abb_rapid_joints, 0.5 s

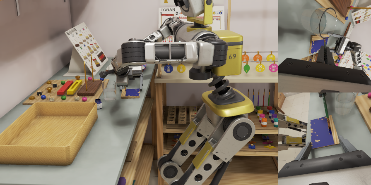R joints 84 98 -113 115 -47 52 -92, 300 -300 17, 13 73 -67, 98 -17 0, 89. L joints 96 9 -110 99 -63 22 60, 346 -182 89, -13 -77 -62, -11 -61 78, 5. Torso joints 317. Base. Camera 506 1539 591, -13 -94 -31, -99 14 -4
T_ROB_R: MoveAbsJ [84.5,98.5,-112.7,115.3,-46.8,51.7,-91.7], vmax, fine, tool0;
T_ROB_R: g_MoveTo 88.8;
T_ROB_L: MoveAbsJ [95.7,8.8,-109.6,98.8,-63.1,21.6,60.1], vmax, fine, tool0;
T_ROB_L: g_MoveTo 5.3;
Set_torso [317.3];
Set_base [0.0,0.0,0.0];

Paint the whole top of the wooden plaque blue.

T_ROB_R: MoveAbsJ [84.5,98.6,-112.7,115.2,-46.8,51.7,-91.7], vmax, fine, tool0;
T_ROB_R: g_MoveTo 78.9;
T_ROB_L: MoveAbsJ [96.0,12.9,-109.7,101.3,-62.7,23.7,58.4], vmax, fine, tool0;
T_ROB_L: g_MoveTo 0.0;
Set_base [-0.2,0.0,0.0];
